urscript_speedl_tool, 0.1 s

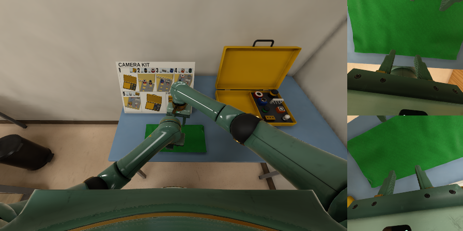R 24 598 354, -2 98 -18, -98 1 18, 46. L -9 598 242, 2 99 17, 99 0 -15, 45. Base. Head 0 56. Camera 676, 0 83 56, 100 0 0

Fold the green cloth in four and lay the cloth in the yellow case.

speedl(in_tool([-0.035, 0.034, -0.007, 0.08, 0.01, -0.42]), a=5) # right
rq_move(147) # right
speedl(in_tool([0.003, 0.033, -0.006, 0.04, -0.03, -0.34]), a=5) # left
rq_move(150) # left
set_base([0.000, 0.000, 0.00])
set_head([0.00, 0.00])
